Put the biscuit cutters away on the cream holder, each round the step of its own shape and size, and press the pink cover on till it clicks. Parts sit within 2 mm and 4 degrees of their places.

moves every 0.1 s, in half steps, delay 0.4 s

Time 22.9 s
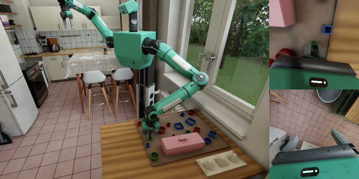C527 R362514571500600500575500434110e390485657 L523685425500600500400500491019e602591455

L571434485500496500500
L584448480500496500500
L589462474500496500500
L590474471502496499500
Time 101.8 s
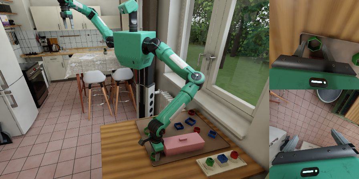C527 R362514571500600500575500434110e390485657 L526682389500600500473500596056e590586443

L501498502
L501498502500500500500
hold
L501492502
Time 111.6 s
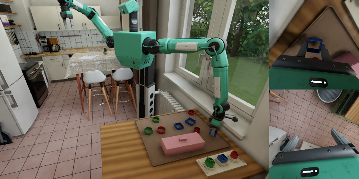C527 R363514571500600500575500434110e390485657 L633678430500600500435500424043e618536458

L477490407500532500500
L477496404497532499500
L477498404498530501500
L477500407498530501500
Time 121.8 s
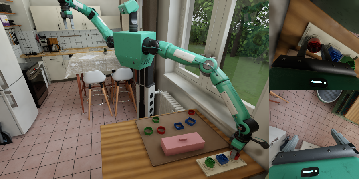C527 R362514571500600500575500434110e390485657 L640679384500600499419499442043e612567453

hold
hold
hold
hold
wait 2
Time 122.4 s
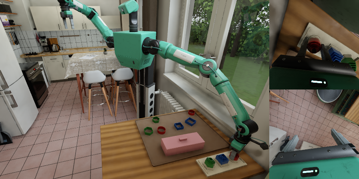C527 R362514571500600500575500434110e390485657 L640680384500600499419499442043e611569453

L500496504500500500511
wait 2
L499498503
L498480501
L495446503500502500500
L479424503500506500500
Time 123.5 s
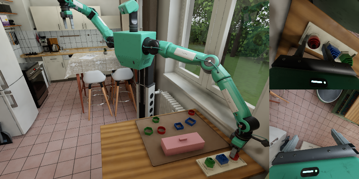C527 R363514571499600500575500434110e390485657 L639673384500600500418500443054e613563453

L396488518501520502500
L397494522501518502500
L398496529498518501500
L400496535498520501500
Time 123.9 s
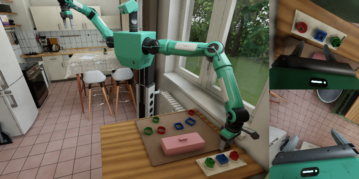C527 R362514571500600500575500433110e390485657 L620661386500600500411500455065e615545454

L401498541501520502500
L403498549501520502500
L408498553501518502500
L412498560500518500500
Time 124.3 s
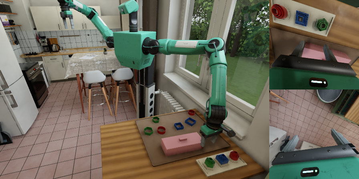C527 R362514571499600500575500434110e390485657 L598660391500600499405500468065e615540455

L416498567500520500500
L422498575501520502500
L427498581501520502500
L435498586500520500500
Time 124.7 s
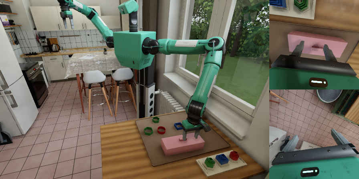C527 R362514571500600500575500434110e390485657 L576660402500600500401500483065e615539455

L441498589500518500500
L446500593501518502500
L454502598501520502500
L460504601501520502500
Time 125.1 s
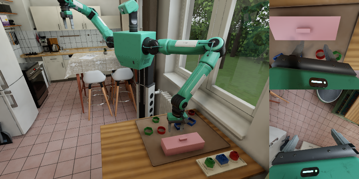C527 R362514571500600500575500434110e390485657 L559660419500600500400500499065e615540454

L464508603501520502500
L469514600500518500500
L473520603500518500500
L480532598500520500500
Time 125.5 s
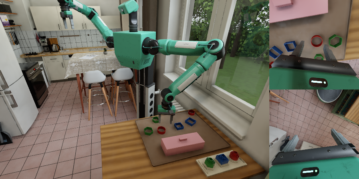C527 R362514571500600500575500434110e390485657 L548661439500600500401500514065e615542454

L485546591500520500500
L490554569501514502500
L497554537500506500500
L500540516500502500500
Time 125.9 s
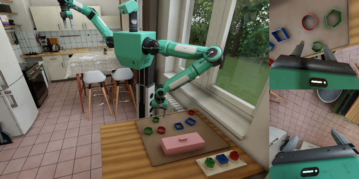C527 R362514571500600500575500434110e390485657 L541665462500600500404500528065e614551454

L501518506
hold
hold
hold
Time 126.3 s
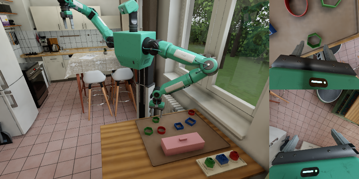C527 R362514571500600500575500434110e390485657 L539677474500600500407500537065e614568455

hold
L500500500
L502500499
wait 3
L501514502
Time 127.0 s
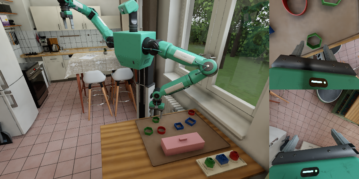C527 R362514571500600500575500434110e390485657 L539678474500600500407500537065e614570456

L500528500
L500530500e491524501
L501524502500502500500
L501516502
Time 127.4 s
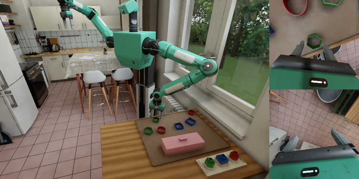C527 R362514571500600500575500434110e390485657 L540678474500600500407500537065e614570456

hold
L503502501
L503500501500500500481
hold
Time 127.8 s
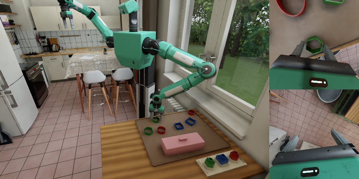C527 R362514571500600500575500434110e390485657 L539685474500600500407500538065e612574456

hold
hold
L500494500
L498466492
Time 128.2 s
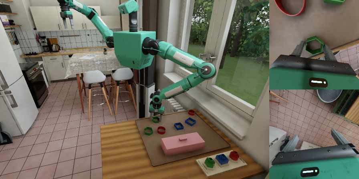C527 R362514571500600500575500434110e390485657 L540685474500600500407500538054e612575457

L496436477
L490428452500504500500
L485436429500508500500
L487450412502510499500
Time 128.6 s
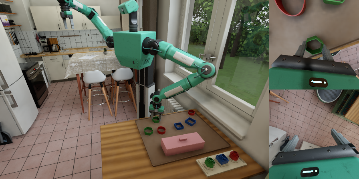C527 R362514571500600500575500434110e390485657 L539684473500600500407500538051e612575456

L490462401500510500500
L494472396500510500500
L500480395500510500500
L506486394498508501500
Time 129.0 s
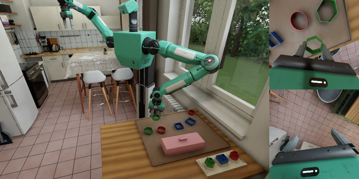C527 R362514572500600500575500434110e390485657 L537669461500600500409500541051e613563454

L514492396498508501500
L522496398497510499500
L533498400499510498500
L543498404500510500500
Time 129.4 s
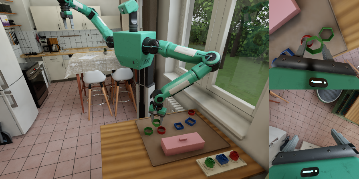C527 R362514571500600500575500434110e390485657 L536664437500600501412500548051e613559452

L552498408498510501500
L561498415497510499500
L570498423499508498500
L579498429500508500500
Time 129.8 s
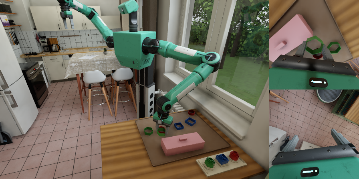C527 R362514571500600500575500434110e390485657 L541663414500600501416500554051e612560451

L583498436498510501500
L590498444497510499500
L594498450499510498500
L597498456500510500500
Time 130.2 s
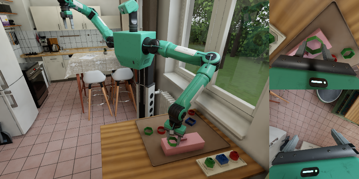C527 R362514571500600500575500434110e390485657 L555663395500600501420500560051e611559451

L598500462500510500500
L600502468499510498500
L594504474499508498500
L571512483
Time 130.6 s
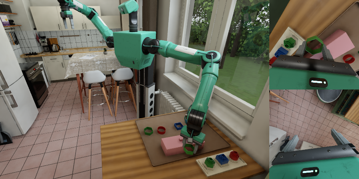C527 R362514571500600500575500434110e390485657 L575663382500600500425499566051e612558452

L543520493499502498500
L517514501
L504502502
hold
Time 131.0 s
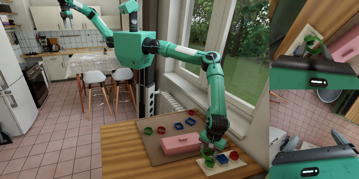C527 R362514571500600500575500434110e390485657 L596664375499600500429499571051e612559452

hold
L499498503
hold
hold
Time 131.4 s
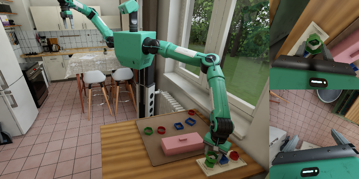C527 R362514571500600500575500434110e390485657 L600667374500600500430500571051e611562452

hold
L498496504
hold
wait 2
L503504505
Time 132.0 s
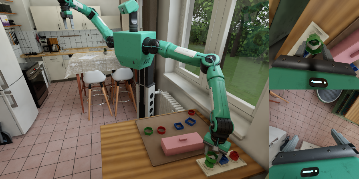C527 R362514571500600500575500434110e390485657 L600667374500600500430500571051e611562452

L504514507500502500500
L503540505
L501562502
L498550501
L499522503
